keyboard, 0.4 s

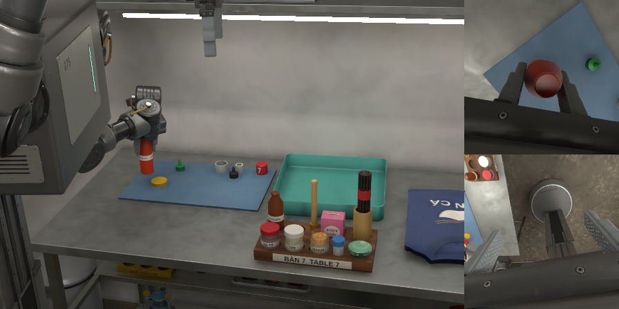R -51 347 1244, 0 100 0, -8 0 -100, 110. L -311 875 1943, -17 92 35, 89 0 45, 41. Base. Camera 1004, -2 42 91, 100 5 0

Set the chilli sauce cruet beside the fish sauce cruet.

L> d84 r19 s25 i1 e14 x3
